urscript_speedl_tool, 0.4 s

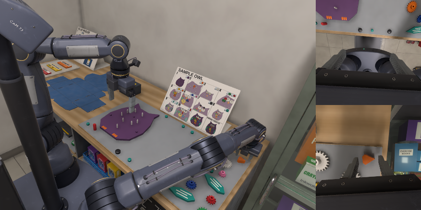R 465 744 732, 16 95 26, 83 1 -56, 48. L -114 463 709, 0 100 0, 75 0 -67, 110. Base. Camera 799, 4 55 84, 100 -7 0

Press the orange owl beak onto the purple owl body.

speedl(in_tool([-0.005, 0.001, 0.022, -0.03, 0.00, -0.01]), a=5) # right
rq_move(143) # right
speedl(in_tool([0.000, 0.000, 0.000, 0.00, 0.00, 0.00]), a=5) # left
rq_move(0) # left
set_base([0.000, 0.000, 0.000])
